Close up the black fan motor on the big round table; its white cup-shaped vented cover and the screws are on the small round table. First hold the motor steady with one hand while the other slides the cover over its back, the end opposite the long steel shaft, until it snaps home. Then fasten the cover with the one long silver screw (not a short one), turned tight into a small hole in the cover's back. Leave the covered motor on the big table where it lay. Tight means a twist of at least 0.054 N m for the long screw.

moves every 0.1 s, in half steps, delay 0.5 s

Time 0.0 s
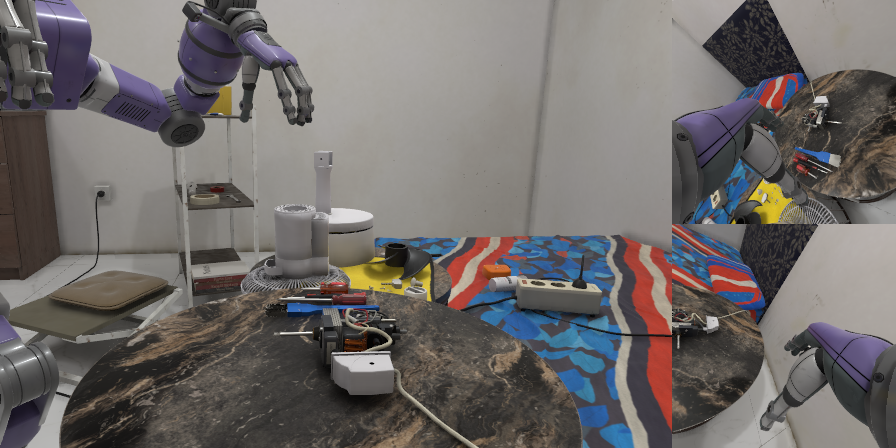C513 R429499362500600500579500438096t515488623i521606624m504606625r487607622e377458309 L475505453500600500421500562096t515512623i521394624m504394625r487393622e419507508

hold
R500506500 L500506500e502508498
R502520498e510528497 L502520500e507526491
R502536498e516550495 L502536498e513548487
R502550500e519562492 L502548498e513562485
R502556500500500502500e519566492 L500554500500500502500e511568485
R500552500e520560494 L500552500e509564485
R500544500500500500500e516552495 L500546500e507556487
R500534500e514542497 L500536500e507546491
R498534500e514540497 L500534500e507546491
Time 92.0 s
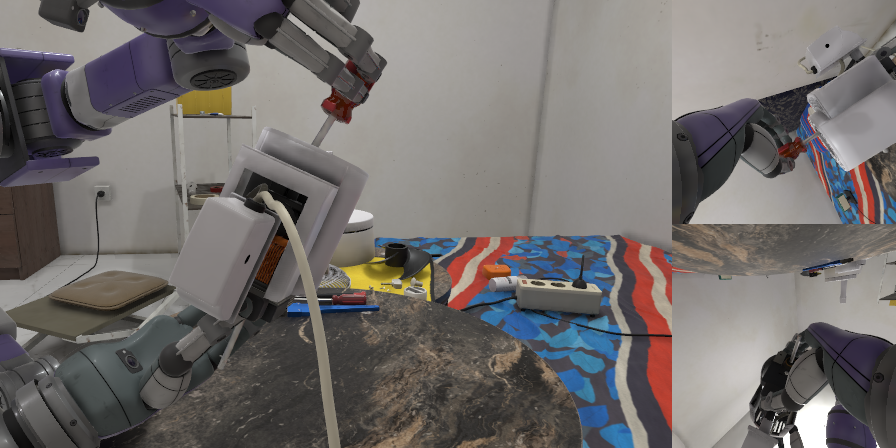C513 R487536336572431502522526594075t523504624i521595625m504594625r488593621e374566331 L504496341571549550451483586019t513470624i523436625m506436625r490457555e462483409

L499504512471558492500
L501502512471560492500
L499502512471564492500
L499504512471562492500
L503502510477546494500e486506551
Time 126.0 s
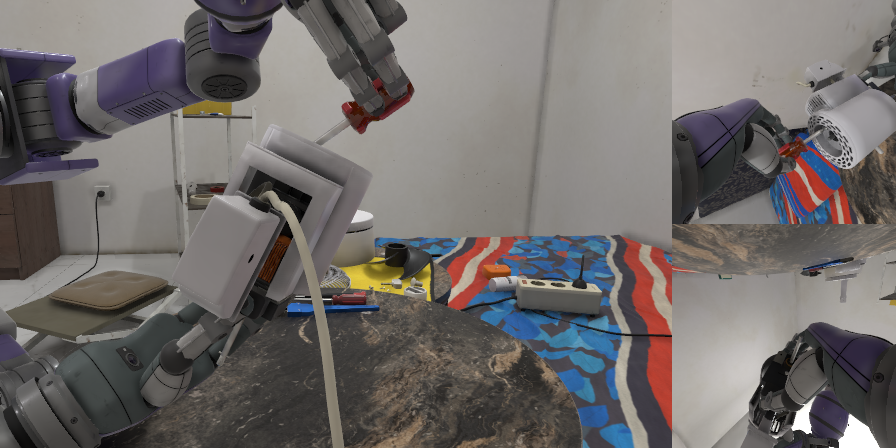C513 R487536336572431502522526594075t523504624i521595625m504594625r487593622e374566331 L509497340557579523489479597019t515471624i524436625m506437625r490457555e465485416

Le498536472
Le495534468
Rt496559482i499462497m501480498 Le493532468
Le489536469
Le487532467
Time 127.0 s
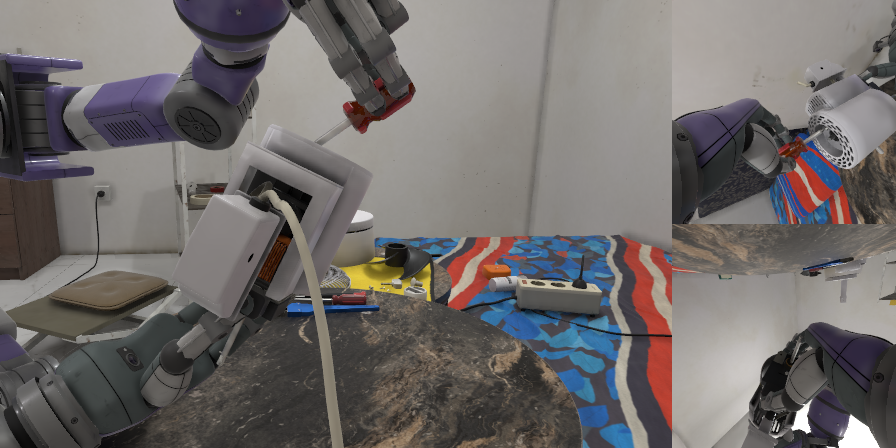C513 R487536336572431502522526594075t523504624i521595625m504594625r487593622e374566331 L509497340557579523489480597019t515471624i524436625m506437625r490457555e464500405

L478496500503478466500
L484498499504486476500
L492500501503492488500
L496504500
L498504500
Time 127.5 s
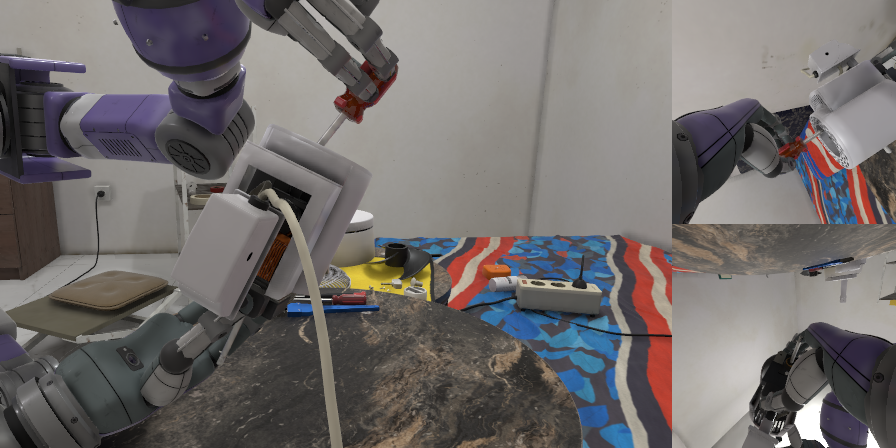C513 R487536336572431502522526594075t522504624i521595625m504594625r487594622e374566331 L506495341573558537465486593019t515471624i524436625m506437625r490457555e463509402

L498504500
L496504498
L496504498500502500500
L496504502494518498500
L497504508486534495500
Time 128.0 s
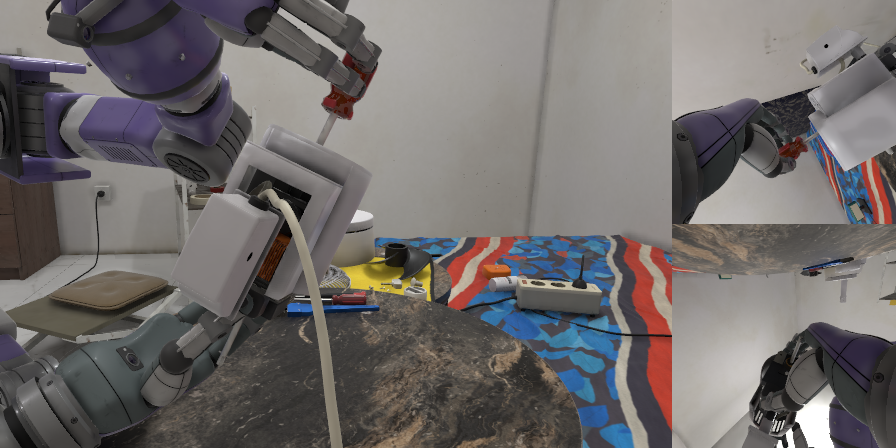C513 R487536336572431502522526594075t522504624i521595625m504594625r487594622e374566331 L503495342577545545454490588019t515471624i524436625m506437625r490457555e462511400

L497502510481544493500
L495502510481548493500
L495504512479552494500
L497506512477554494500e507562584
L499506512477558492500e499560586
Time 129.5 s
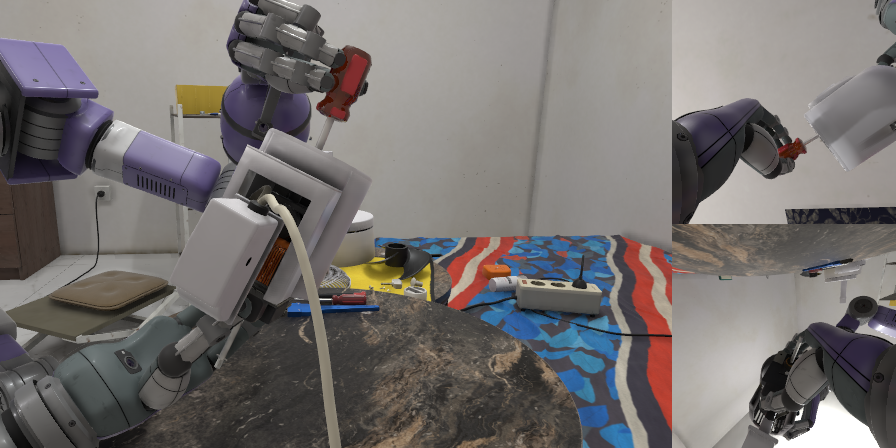C513 R487537336572431502522526594075t523504624i521595625m505595625r488594622e374566331 L502496343568525431562531573019t513471624i523437625m506437624r490457555e465537443

L506506502481544493500
L504500502488528495500
L502496500
L502492502
L502492502502498502500
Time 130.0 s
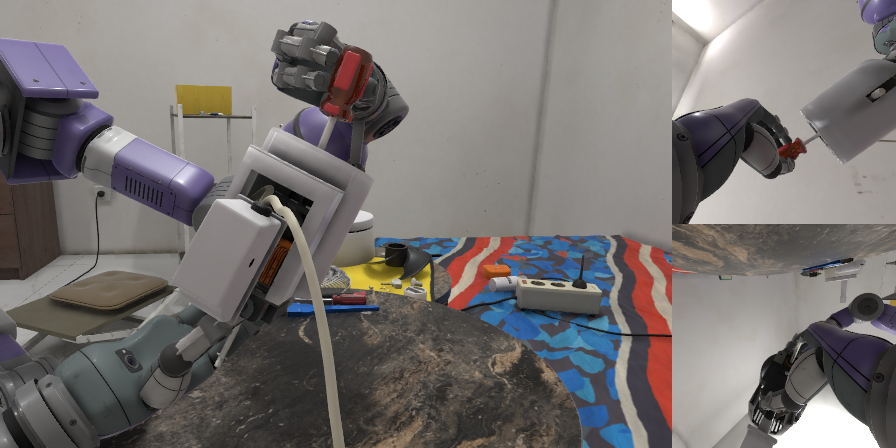C513 R487536336572431502522526594075t524504624i521595625m504594625r487593622e374566331 L504497344527503404589536527019t514471624i523437625m506437624r490457555e463541432

L500490500510482503500
L494490496520462504500
L489490493531446506500
L489490489539438507500
L491490485545436510500t501485495m500505498
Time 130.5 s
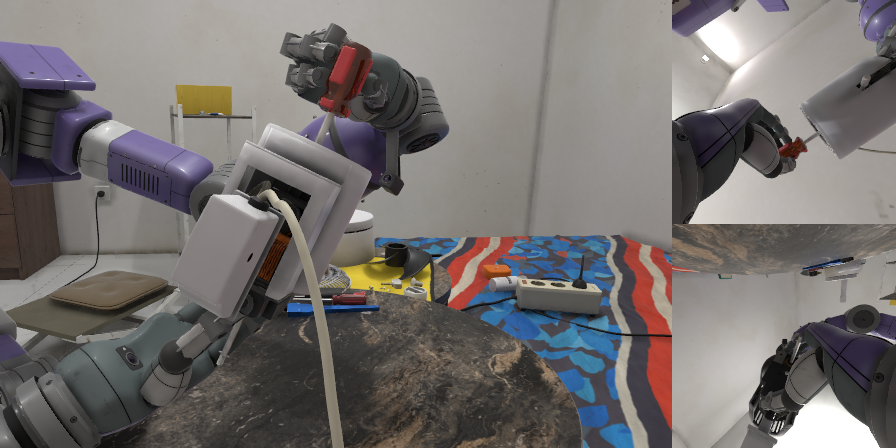C513 R487536336572430502522526594075t523504624i521595625m504594625r487593622e374566331 L504496344511496401593535509019t516471624i523436625m506437624r490457555e465534423

L493492483545436514500
L500494478550432518500
L510496477556426524500
L518496478557422530500
L521500484553426534500
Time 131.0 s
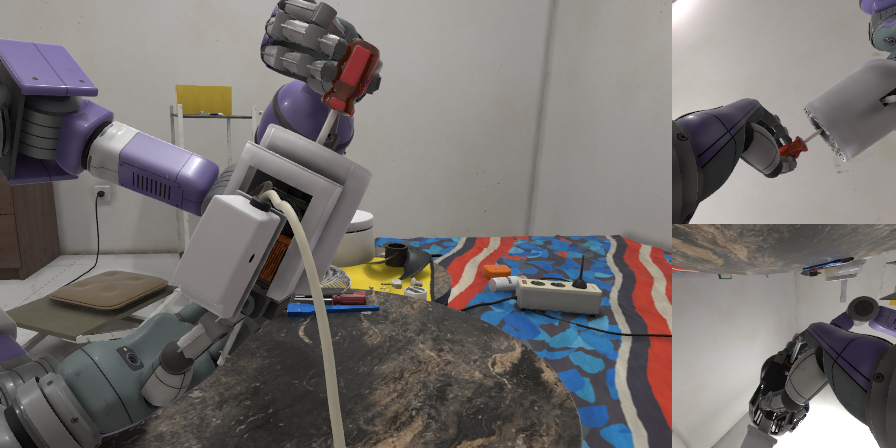C513 R487536336572430502522526594075t523504624i521595625m504594625r487593622e374566331 L504495342551524417577531556019t516471624i523436625m506437624r490457555e465537437

L517502493545436532500
L516504499534446529500e475420416
Rt496559481 L512504499524462522500e475444444
L506500500513482511500
L500498502
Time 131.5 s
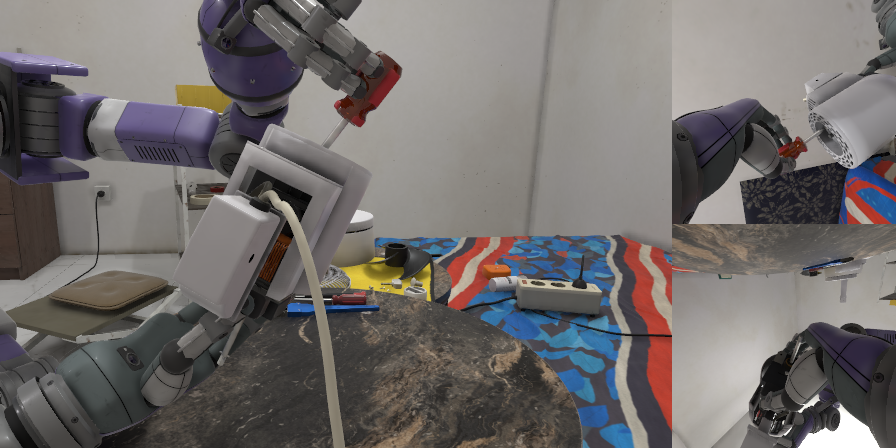C513 R487536336572430502522526594075t523504624i521595625m504594625r487593622e374566331 L507496339575564483520502598019t515471624i523436625m506437624r490457555e470514428

hold
hold
hold
L486492505500486480500
L475486508501472462500
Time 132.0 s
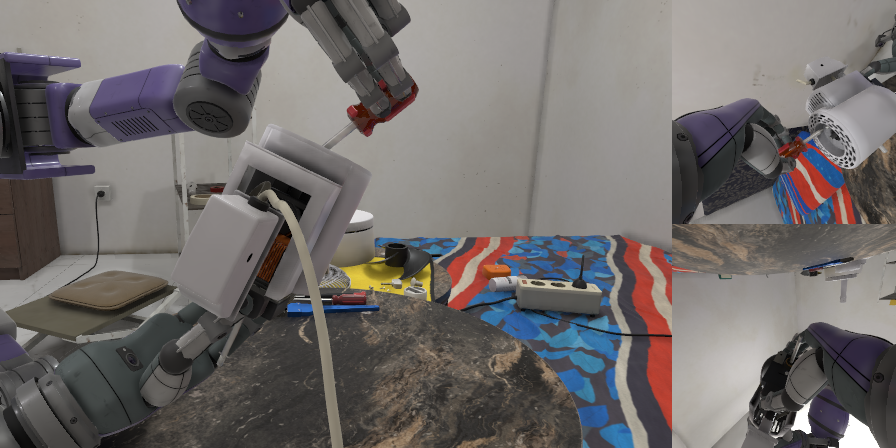C513 R487536336572431502522526594075t523504624i521595625m504594625r487593622e374566331 L510498340559577524488479597019t515471624i523436625m506437624r490457555e465496409

L468488507502470454500
L470492502504472455500t501485496
L478496500503478468500
L484498499504486478500
L492500501503492490500
L496502500
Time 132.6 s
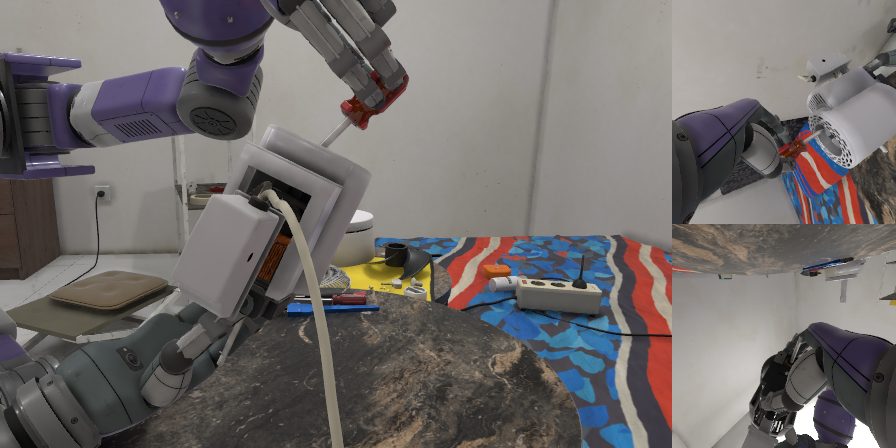C513 R487536336572431502522526594075t523504624i521595625m504594625r487593622e374566331 L508496341567568531475481595019t515471624i523436625m506437624r490457555e465497410

L498504500500500500500
L498506500
L498504498
L496504500498504500500
L496504502492518499500
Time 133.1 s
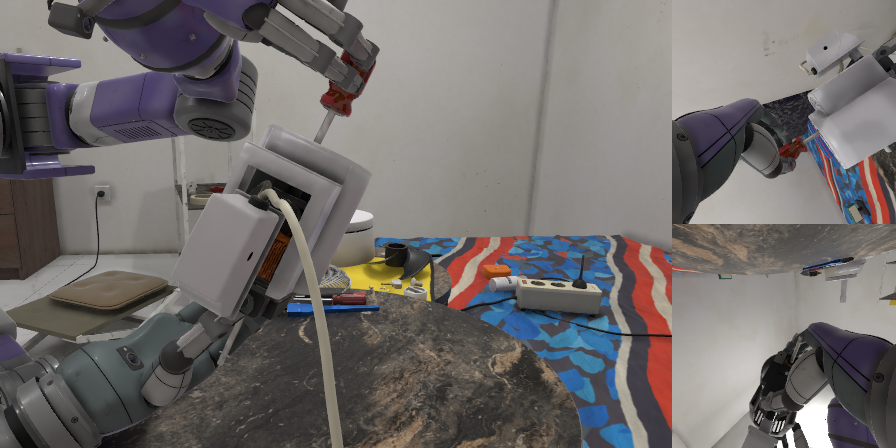C513 R487536336572431502522526594075t523504624i521595625m504594625r487593622e374566331 L503494342576547545455488588019t515471624i523436625m506437624r490457555e465498407

L496504506486534495500
L495502510483544493500
L495502512481550493500e524536594
L497504512479554494500
L497504512479556492500
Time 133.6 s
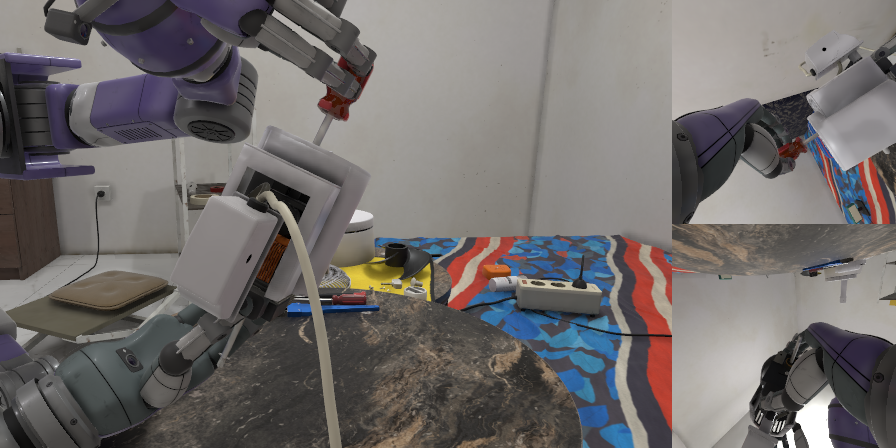C513 R487536336572431502522526594075t523504624i521595625m504594625r487593622e374566331 L502495342577547544456489589019t514471624i523436625m506436624r490457555e465499408

L499504512477558492500
L499506512477560492500
L499508512477560492500
L499508512477562492500
L503508512477554494500
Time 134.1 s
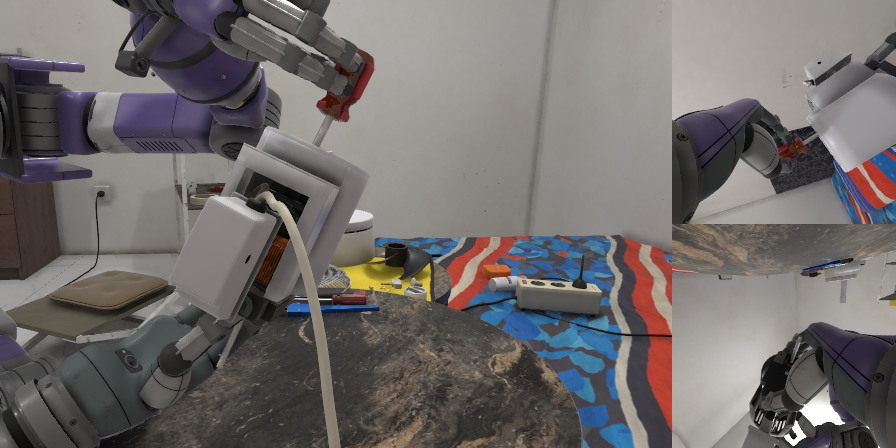C513 R487536336572431503522526594075t523504624i521595625m504595625r487593622e374567330 L502496342589546502494506600019t514471624i523436625m506436624r490457555e471508429

L507506509480544496500e488526529
L509502507481542493500t505484496e492552495
L508504505481546493500e493570464
L509504507479550492500
L509504507477552492500
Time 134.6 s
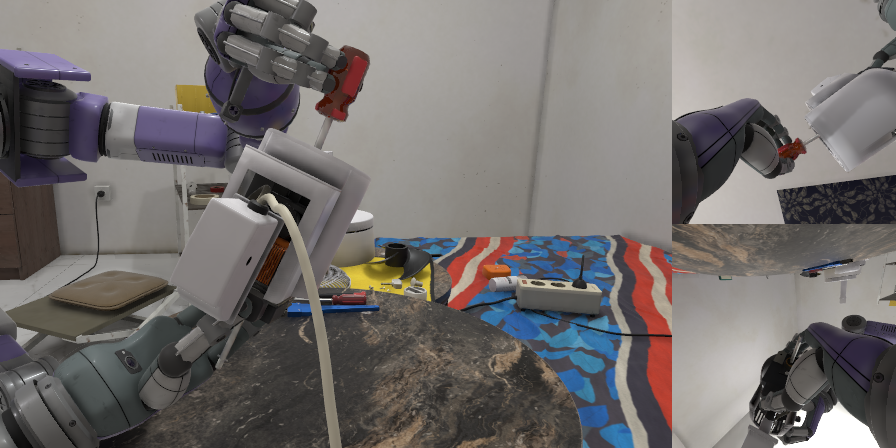C513 R487537336572431503522526594075t523504624i521595625m504595625r487593622e374567330 L502496343578533447548523584019t513471624i523437625m506436624r490457555e468517454

L508502505477550492500
L508502501479548492500
L506502502481546493500
L504498502488530495500
L502492502494512498500
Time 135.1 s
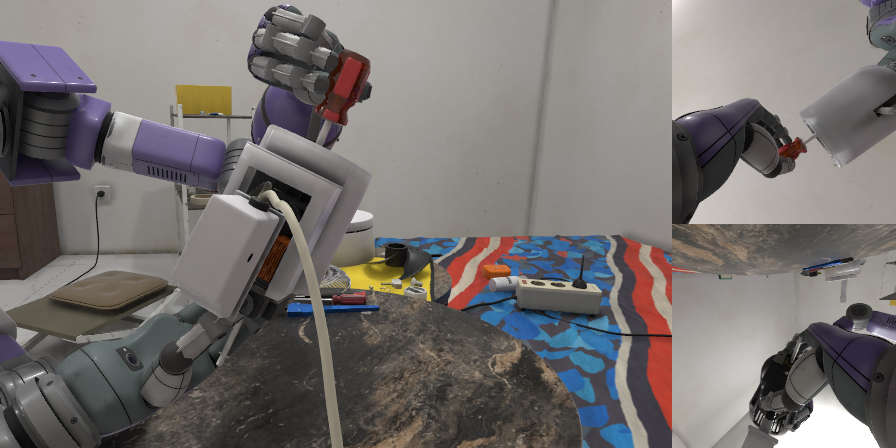C513 R487536336572431502522526594075t523504624i521595625m504594625r487593622e374566331 L503497344549517414579532552019t514471624i523437625m506436624r490457555e466530451

L502488502
L502488502500498500500
L500490500508482501500
L496490496518464505500e497512566
L489492493531450506500
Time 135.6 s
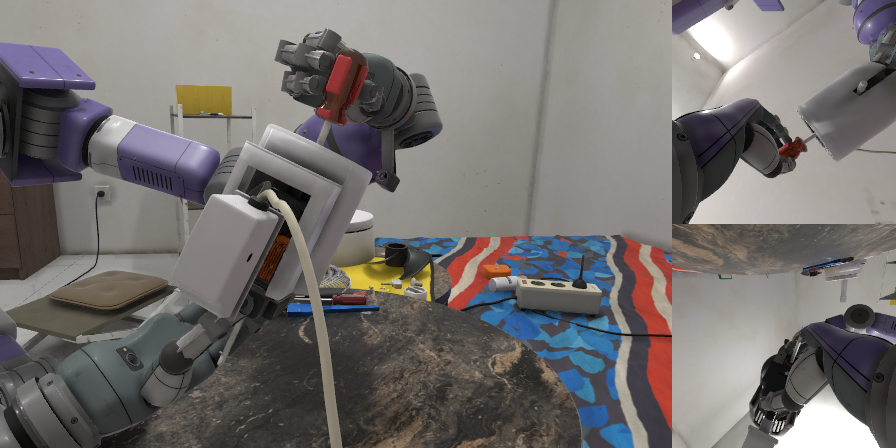C513 R487536336572431502522526594075t523504624i521595625m504594625r487593622e374566331 L503497344511499401594532510019t515471624i523436625m506436624r490457555e467530432

L487492489539438509500
L489490487539438511500
L493490487539444511500
L497494484539446513500
L505496482544440519500t501484495
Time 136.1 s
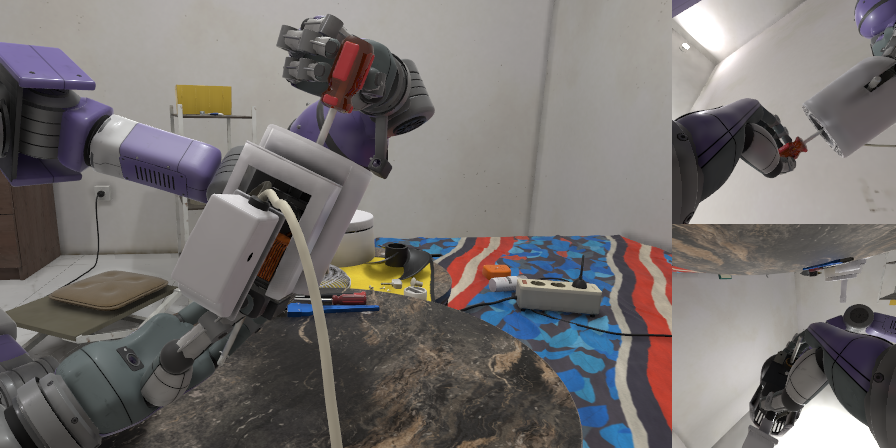C513 R487536336572431502522526594075t522504624i521595625m504594625r487593622e374566331 L504495344523505403592533523019t515471624i523436625m506436624r490457555e467530437

L512498477552430524500
L518498480553424530500
L521500486549428532500
L519502492543438531500
L516504497534448527500
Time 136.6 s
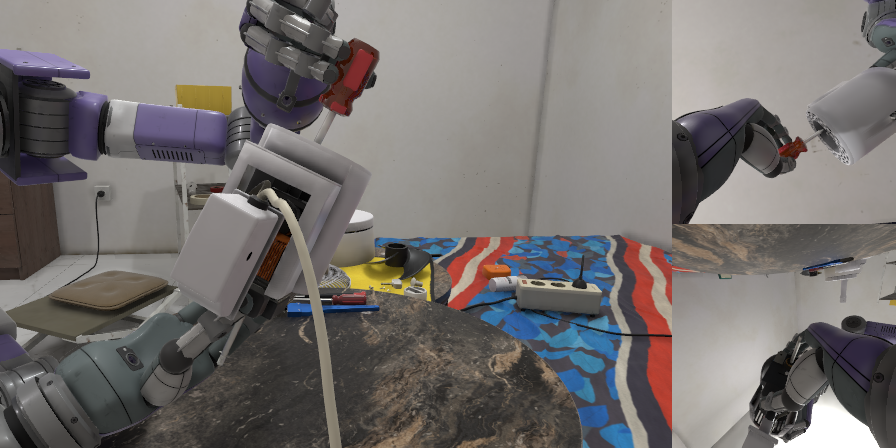C513 R487536336572430502522526594075t522504624i521595625m504594625r487593622e374566331 L504495341566541436561521576019t515471624i523436625m506436624r490457555e469513451

L510502501522464520500
L504500502
L500498502502496502500
hold
hold
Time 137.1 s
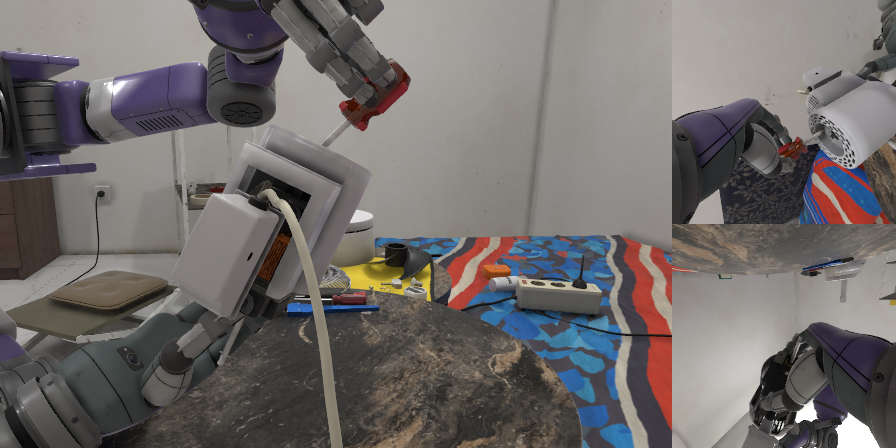C513 R487536336572431502522526594075t522504624i521595625m504594625r487593622e374566331 L508497339568573507503488599019t514470624i523436625m506436624r490457555e468492423

L492496505499490484500
L481490508497474462500
L473488508498468452500e501492510
L470490504500470454500
L476494502503476462500
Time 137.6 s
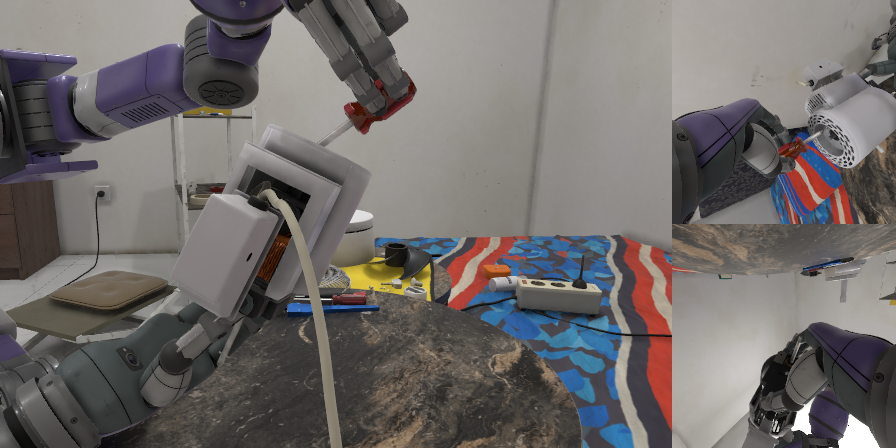C513 R487536336572431502522526594075t522504624i521595625m504594625r487593622e374566331 L509498340558578524489478597019t514470624i523436625m506436624r490457555e465488414

L482500499504482474500
L488500499503490486500
L494500500
L498504500
L498506500
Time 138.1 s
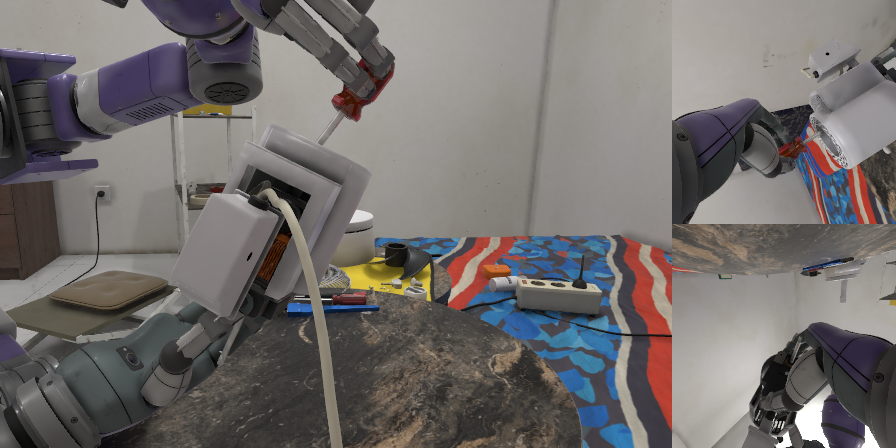C513 R487536336572431502522526594075t522504624i521595625m504594625r487593622e374566331 L505495342573557537463487592019t514470624i523436625m506436624r490457555e465487416

L496504500
L496504500
Rt498559481i500462497m500480498r501491500 L498504500496512498500
L496504504488530495500t504484495
L497502510483542493500
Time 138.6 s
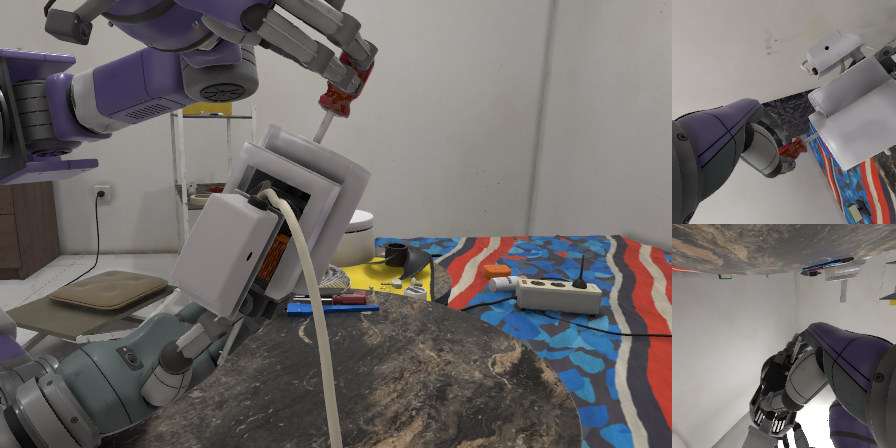C513 R487536336572431502522526594075t522504624i521595625m504594625r487593622e374566331 L503495342576547545454491588019t514470624i523436625m506436624r490457555e464487413

L495502510481548493500
L495504510479550494500e516530601
L497504512479554494500e509534608
L497504512479558494500
L499506512477560492500
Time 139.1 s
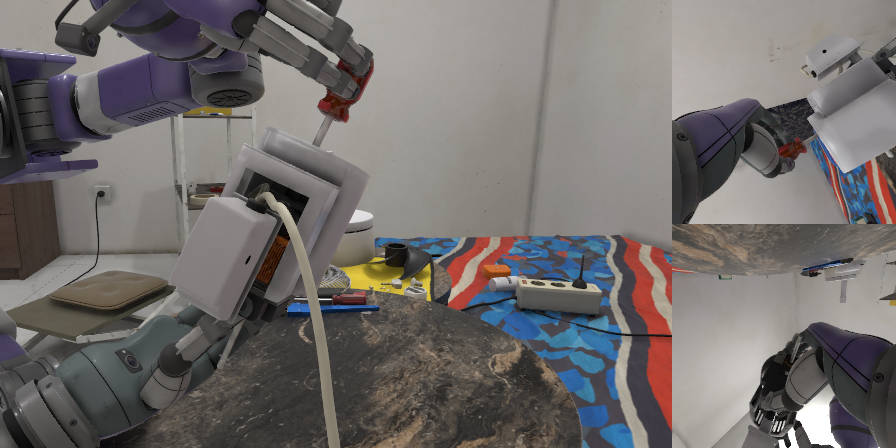C513 R487536336572431502522526594075t523504624i521595625m504594625r487593622e374566331 L502496342580547538460493591019t513470624i523436625m506436624r490457555e467489418

L501508512475562492500
L499510510477562492500
L499508510479552494500e483490560
L503504508486532497500
L504504506492520499500
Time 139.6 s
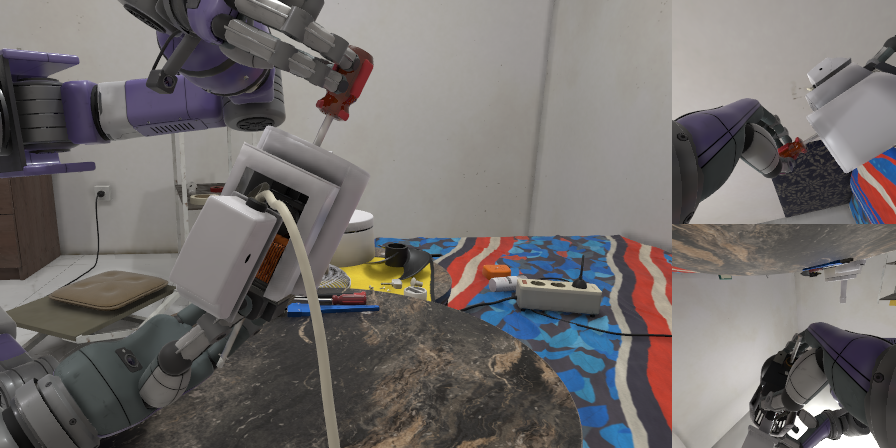C513 R487536336572431502522526594075t523504624i521595625m504594625r487593622e374565331 L502495343589542484511514598019t514470624i523436625m506436624r490457555e470498445

L502504504494516498500
L502504502494514498500t506484495
L502506502494514498500
L502506502494516498500
L500504502494518498500
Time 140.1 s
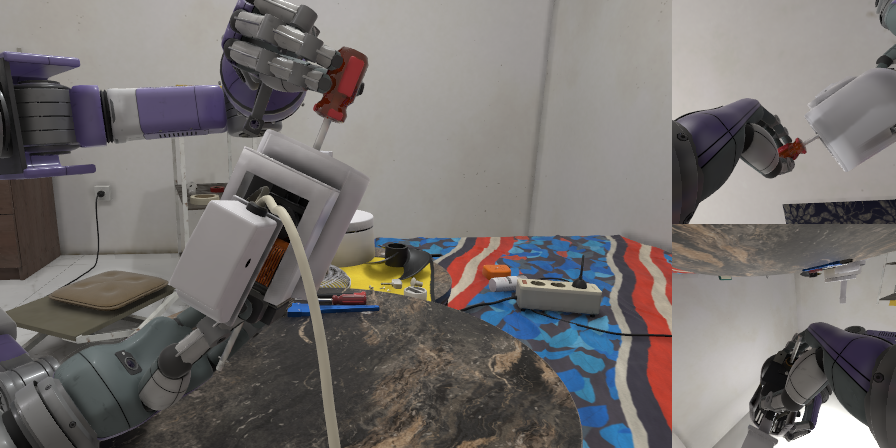C513 R487537336572431502522526594075t523504624i522595625m504594625r488593622e374566331 L502496343573529438555529578019t513470624i523436625m506436624r490457555e466501463

L500506502492526497500
L504506504485538493500
L506508505481546493500
L508508505479548494500e504568421
L508506503479548494500e502554404
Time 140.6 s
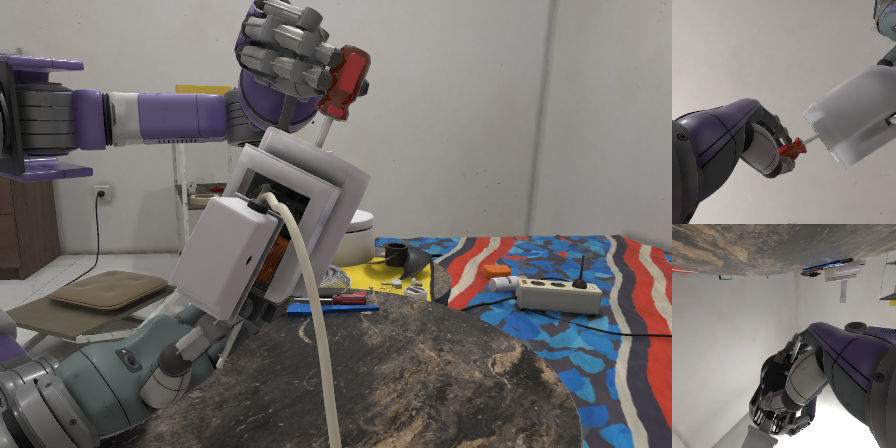C513 R487536336572431502522526594075t523504624i522595625m504594625r488593622e374566331 L502496344565524428565532569019t514470624i523436625m506436624r490457555e466507463

L508508501479546494500e504528395
L506506502483540493500e501504408
L502500500492522497500
L500494500e500498476
L502492502e499502488
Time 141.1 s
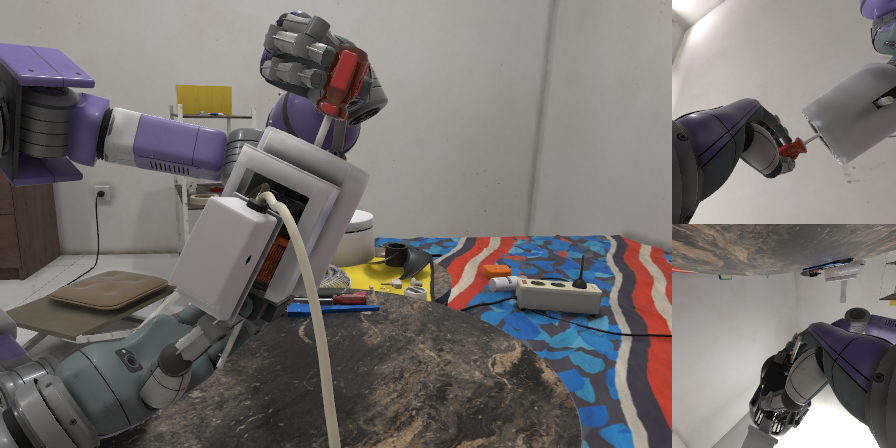C513 R487536336572431502522526594075t523504624i521595625m504594625r488593622e374566331 L503496344535509407586535536019t514470624i523436625m506436624r490457555e467526451

L502492500504492502500e498508502
L498490498514474503500e495520537
L494490496525456506500e496516571
L489490493533442507500e499486590
L487490487539438509500
